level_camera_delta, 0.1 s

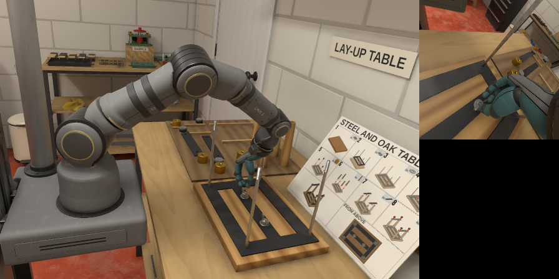R 151 495 821, 10 96 -27, -58 28 76, 13, tips 13 28 104, 20 53 105, 5 54 105. Base. Camera 571, 4 40 92, 100 -9 0

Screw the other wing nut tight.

R501501498500418500504t500497501i500501500m500500500 B500500500
